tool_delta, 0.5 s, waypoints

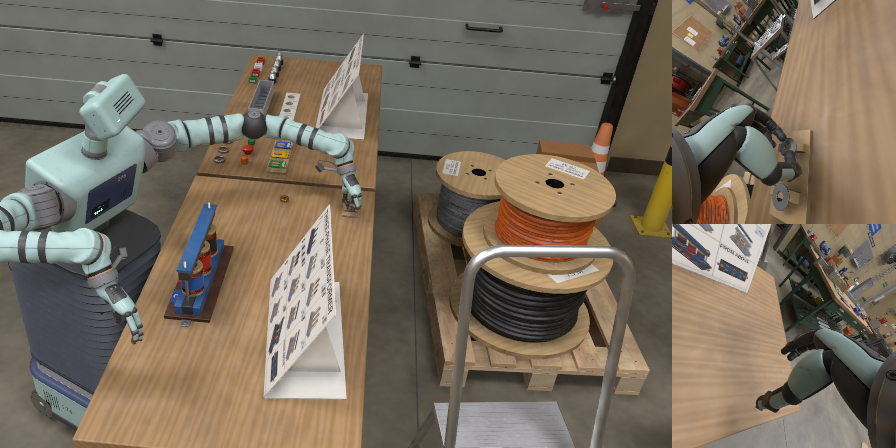R -400 1112 1134, 0 100 0, 71 0 -70, 66, tips 12 0 105, 18 79 106, 3 79 105. L 122 1248 1858, 0 100 0, -58 0 81, 9, tips 14 -23 91, 15 -52 92, 6 -36 59. Base. Camera 2085, 3 58 82, 100 -6 0

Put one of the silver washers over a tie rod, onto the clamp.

R499500500500500500499t500501500i500499500m500500500 L500500482500500500491t500498499i501504499m500499495 B500500500
